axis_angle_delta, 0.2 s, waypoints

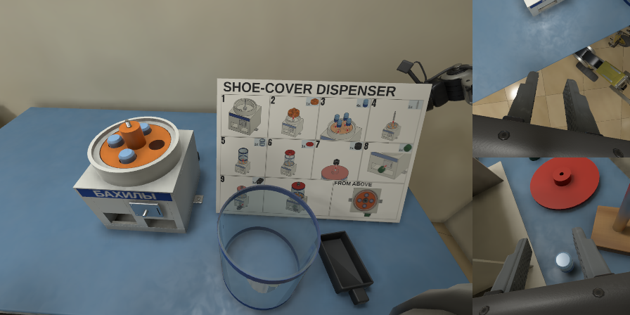R 467 -506 116, 46 64 -62, 79 -61 -5, 48. L 340 217 332, 8 -15 -98, -89 -45 0, 30. Base. Head -20 44. Camera 117 -28 457, 67 -25 -70, -34 -94 0

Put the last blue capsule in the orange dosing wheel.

right position: -0.1 -0.3 -1.6; rotation: -0.46 -0.14 -0.87 5.1
left position: 0.0 0.0 0.0
